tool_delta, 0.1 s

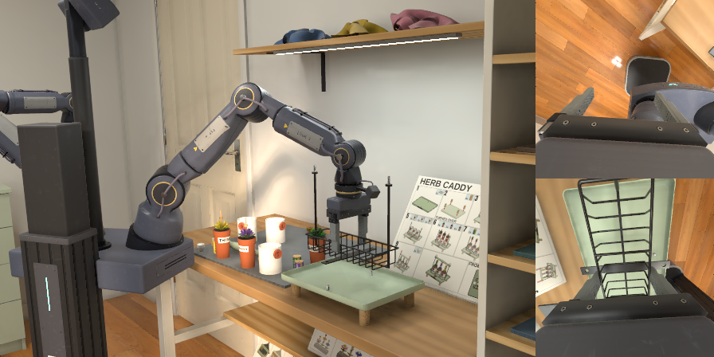R 188 413 1416, -1 100 1, -79 0 -61, 83. L -658 276 1953, 0 100 0, 92 0 -40, 110. Base. Camera 564, -1 17 99, 100 4 0

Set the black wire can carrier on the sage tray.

R503500522500501499490 L500500500500500500500 B500500500
